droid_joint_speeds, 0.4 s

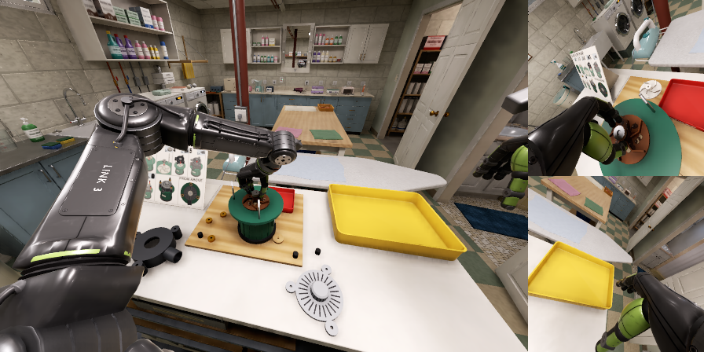R joints 119 44 -93 84 -96 81 -137, 577 -240 1209, -1 0 -100, 100 -4 -1, 96, tips 15 -12 123, 21 106 124, 4 106 125, -13 107 122, -28 104 102. L joints 123 36 -125 99 85 -98 130, 501 284 1057, -1 2 -100, -23 -97 -1, 33, tips 15 -22 124, 24 -70 125, 6 -70 125, -10 -41 61, -21 -39 56. Torso joints 434. Base. Camera 103 41 1424, 74 39 -55, 47 -88 0

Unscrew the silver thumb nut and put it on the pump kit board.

[0.00, 0.00, 0.00, -0.01, 0.00, 0.00, 0.00, 0.00, 0.000, 0.000, 0.000, 0.000, 0.000, 0.000, 0.000, 0.000, 0.000, 0.000, 0.000, 0.000, 0.000, 0.000, 0.000, 0.16, 0.72, 0.00, 0.59, -0.61, 1.00, -1.79, 0.66, 0.000, 0.000, 0.000, -0.002, -0.002, 0.000, 0.000, 0.000, 0.000, 0.001, -0.001, 0.006, -0.001, -0.003, 0.006, 0.000, 0.000, 0.000, 0.000]
